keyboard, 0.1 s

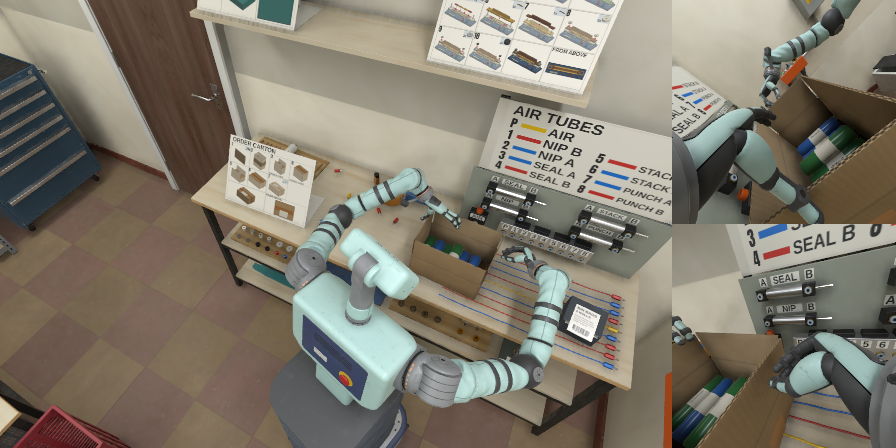R 541 1144 789, -70 57 43, 52 -1 86, 5, tips 13 30 104, 18 48 105, 4 48 105. L 336 1127 918, 18 97 -17, -83 25 51, 81, tips 13 28 92, 18 -107 93, 3 -107 94. Base. Camera 1323, -3 77 64, 100 4 0

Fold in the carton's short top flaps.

R> a1 f6 x1 L> a1 f10
